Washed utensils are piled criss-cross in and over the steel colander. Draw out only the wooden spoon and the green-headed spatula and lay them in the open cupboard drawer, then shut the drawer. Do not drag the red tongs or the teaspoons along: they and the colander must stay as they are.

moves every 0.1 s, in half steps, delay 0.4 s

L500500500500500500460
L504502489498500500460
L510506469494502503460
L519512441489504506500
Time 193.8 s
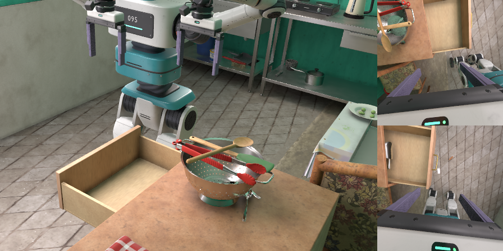C529 R437624591500600500417500556128e382568641 L517618565500600500417500556128e581567602

L529518419485506509460
L534520404483506509460
L537522395481506510465
L538522391480506510500e511538496
L538520391478506510500e508526500
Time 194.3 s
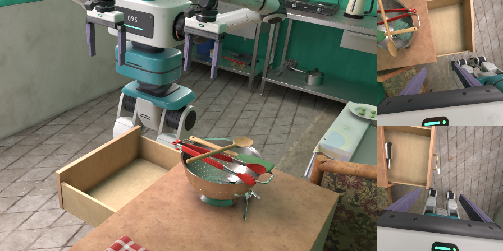C529 R437624591500600500417500556128e382568641 L520620556496600494419500558081e582571600

L538520391478506510500e503520495
L538520391478506510500
L538522391480506510500
L536524391481504510500
L529532399481504508500
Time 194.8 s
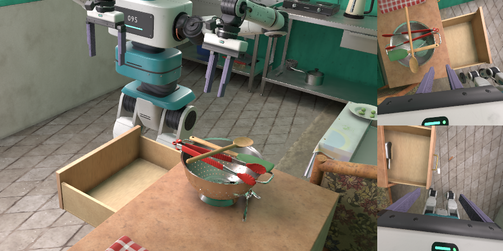C529 R437624591500600500417500556128e382568641 L530626528485597479422502563038e585584598

L519540409481504508500
L509538431485502507500
L501532455
L498522478
L497510493498500498500
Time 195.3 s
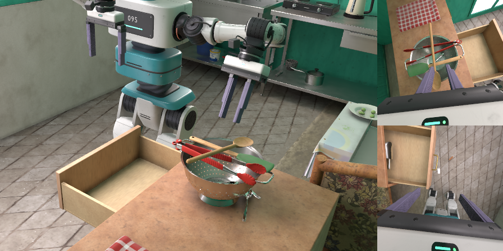C529 R438624591500600500417500556128e382568641 L539632502475591466425505566038e584592592

hold
L500498500
hold
L497506496
L492518491
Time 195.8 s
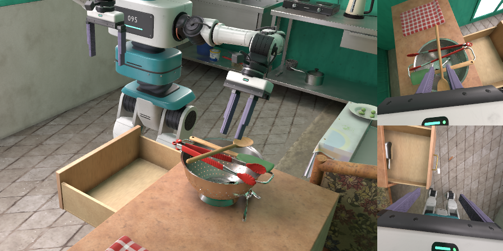C529 R437624591500600500417500556128e382568641 L539640492472588460426507567038e582597588

L487530486500502500500
L484538483
L487536484498502502500
L489528488
L495514493
hold
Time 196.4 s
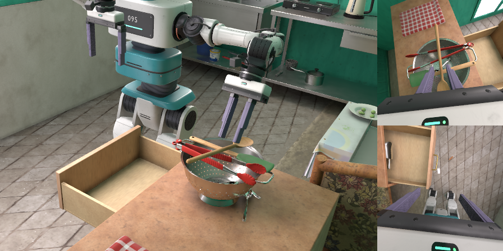C529 R437624591500600500417500556128e382568641 L538643490472588460426507567038e581599586

hold
L500500500500500500462
hold
hold
hold
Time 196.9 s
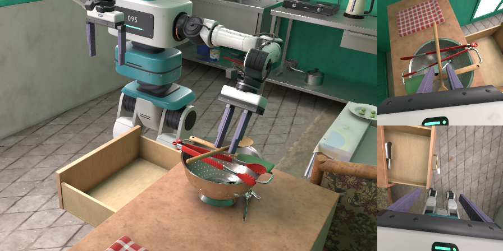C529 R437624591500600500417500556128e382568641 L536649487471587460427507568038e580602584

hold
hold
hold
hold
L500486500
L500468502
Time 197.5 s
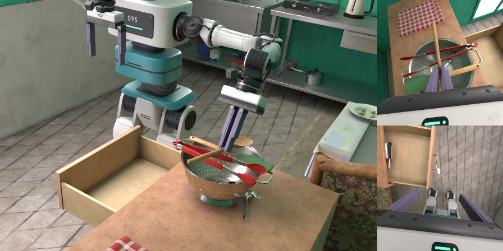C529 R437624591500600500417500556128e382568641 L536649487471587460427507568010e580602584

L503450504
L505442507
L505452507
L503470506
L502486502
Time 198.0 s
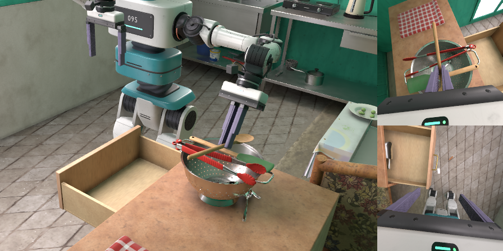C529 R437624591500600500417500556128e382568641 L536645488471587460427507568010e580603584

hold
hold
hold
L484502511
L465506527502498498500
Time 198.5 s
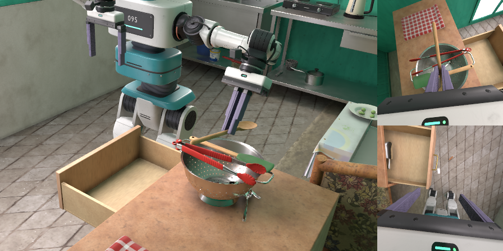C529 R437624591500600500417500556128e382568641 L537636489471587460427507568010e578604582

L446510545504496497500
L429516556506498499500
L421522564506498501500
L417530567506496501500
L419538567506496499500
L420546562506496499500
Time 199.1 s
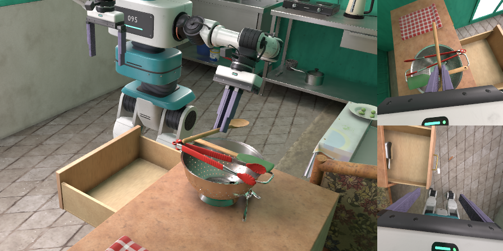C529 R437624591500600500417500556128e382568641 L530637494473588460426507566010e580602584

L424556559508496498500
L428564559508496498500
L433570554506496499500
L440578548506496499500
L446584545506496501500
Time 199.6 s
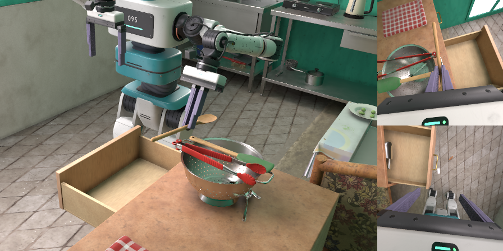C529 R437624591500600500417500556128e382568641 L508646511476590463423505564010e580603584

L451590540506496501500
L458596535506496499500
L463600532506496499500
L470604526506496499500
L477606519504496499500e476546501
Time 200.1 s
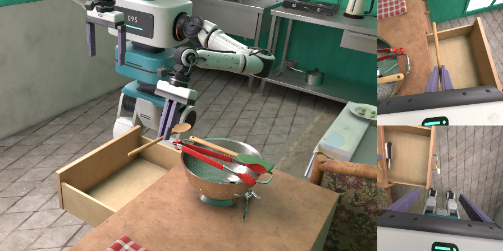C529 R437624591500600500417500556128e382568641 L490666525478592468420502560010e573616578

L488608511
L497606505
L500602502500500500500
L502590500
L502568500
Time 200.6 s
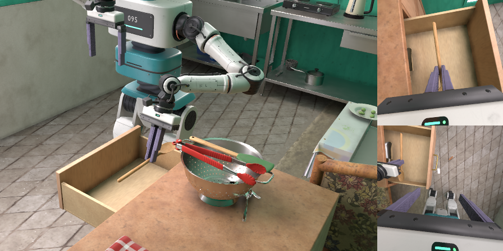C529 R437624591500600500417500556128e382568641 L481694533481594472418500557010e565631576

L500544500
L500520500
hold
hold
hold
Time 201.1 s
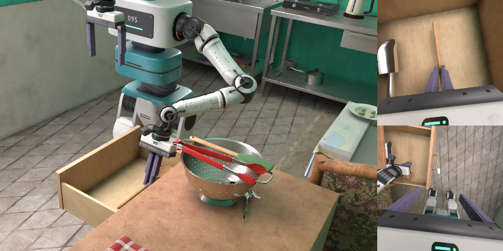C529 R437624591500600500417500556128e382568641 L480719533481594472418500557010e562640579

L500502500
L500506500
L500510500
L500512500
L500512500
L500510500
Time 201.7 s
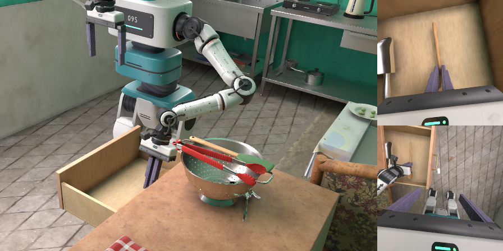C529 R437624591500600500417500556128e382568641 L480722533481594472418500557010e561642580

L500510498
L500510498
L500500500
hold
hold
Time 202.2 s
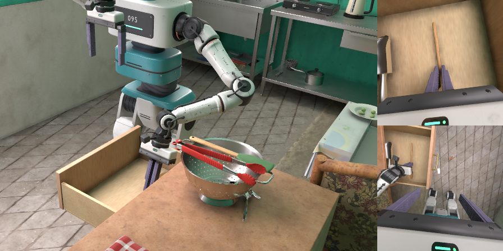C529 R437624591500600500417500556128e382568641 L480725533481594472418500557010e561643580

hold
hold
hold
L500498500500500500524
hold
hold
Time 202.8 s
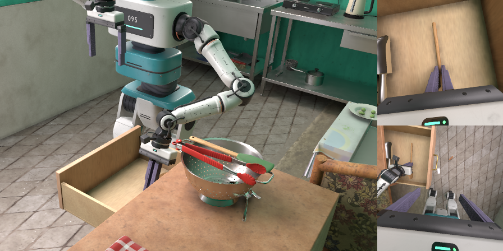C529 R437624591500600500417500556128e382568641 L480725533481594472418500557010e561643580

hold
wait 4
L500480500500500500504
L500458500
L500432500
L502414500500496500500
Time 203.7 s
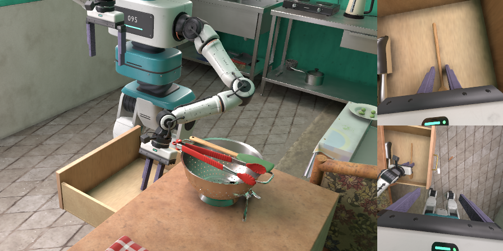C529 R437624591500600500417500556128e382568641 L480725533481594472418500557034e561643580

L509404492500482500500
L516404489502470500500
L520404486504464499500
L522404486504462499500
L521408484502462500500
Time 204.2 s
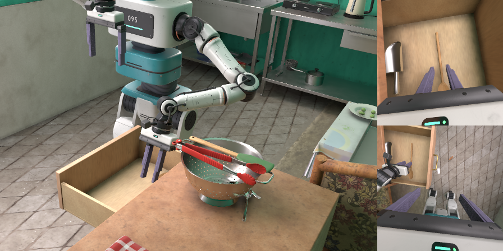C529 R437624591500600500417500556128e382568641 L481709533481594471416500554038e563638579

L525412483502464500500
L529418480502464500500
L532422477502462500500
L534428475502462500500
L537434472502464500500e488470482
